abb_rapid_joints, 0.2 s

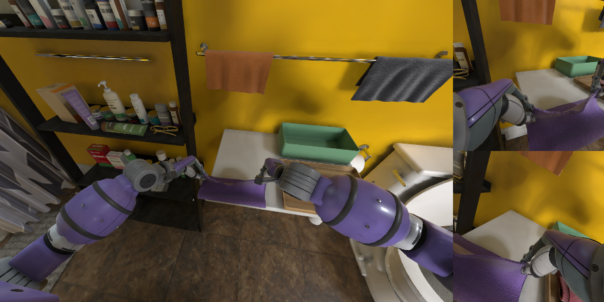R joints 74 40 -70 116 19 -72 76, 511 -68 72, 9 16 -98, 100 0 9, 0, tips 17 40 125, 26 52 126, 4 46 125, -10 43 56. L joints 32 43 -19 113 48 -46 38, 495 154 65, 8 -56 -82, -100 0 -9, 0, tips 16 -40 126, 27 -49 125, 8 -48 126, -10 -43 55. Torso joints 411. Base. Head 9 45. Camera 174 13 534, 70 11 -70, 16 -99 0
T_ROB_R: MoveAbsJ [73.9,40.5,-69.5,116.3,19.3,-72.0,75.5], vmax, fine, tool0;
T_ROB_R: g_MoveTo 0.0;
T_ROB_R: Set_thumb [16.9,39.5,125.5];
T_ROB_R: Set_index [25.7,51.8,126.2];
T_ROB_R: Set_middle [4.0,46.4,125.1];
T_ROB_R: Set_ring [-9.9,42.8,55.7];
T_ROB_L: MoveAbsJ [32.4,43.0,-18.5,113.4,47.7,-46.5,38.2], vmax, fine, tool0;
T_ROB_L: g_MoveTo 0.0;
T_ROB_L: Set_thumb [16.2,-40.1,125.6];
T_ROB_L: Set_index [26.5,-49.1,125.4];
T_ROB_L: Set_middle [7.8,-47.9,125.5];
T_ROB_L: Set_ring [-9.9,-42.7,55.4];
Set_torso [410.9];
Set_base [0.0,0.0,0.0];
Set_head [9.2,44.6];

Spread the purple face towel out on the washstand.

T_ROB_R: MoveAbsJ [74.9,38.7,-69.7,112.3,22.1,-71.6,73.4], vmax, fine, tool0;
T_ROB_R: Set_thumb [17.1,62.3,116.3];
T_ROB_R: Set_index [21.3,40.3,121.8];
T_ROB_R: Set_middle [5.0,38.2,119.9];
T_ROB_R: Set_ring [-9.9,42.9,56.5];
T_ROB_L: MoveAbsJ [35.1,42.3,-20.1,110.5,49.3,-48.4,37.7], vmax, fine, tool0;
T_ROB_L: Set_thumb [17.4,-63.4,116.6];
T_ROB_L: Set_index [21.0,-38.3,121.1];
T_ROB_L: Set_middle [5.1,-39.2,120.0];
T_ROB_L: Set_ring [-9.9,-42.8,55.3];
Set_base [0.2,-0.3,0.0];
Set_head [9.3,44.6];
